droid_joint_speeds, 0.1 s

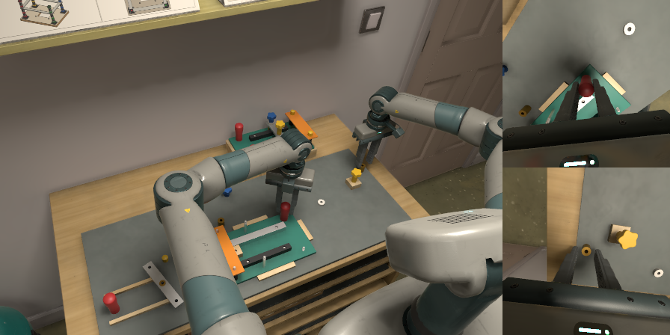R joints 89 54 -100 79 -88 79 -155, 669 -457 58, 0 0 -100, 0 100 0, 35. L joints 87 3 -94 84 -93 85 44, 583 -101 73, 0 0 -100, -61 -79 0, 29. Torso joints 674. Base. Camera -33 321 1014, 62 -30 -72, -41 -91 3

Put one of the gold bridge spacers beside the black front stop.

[-0.09, -0.02, -0.01, -0.03, -0.03, -0.08, 0.00, 0.72, 0.01, 0.00, -0.02, 0.01, 0.01, -0.02, -1.78, 0.82, 0.000, 0.000, 0.000, 0.00]
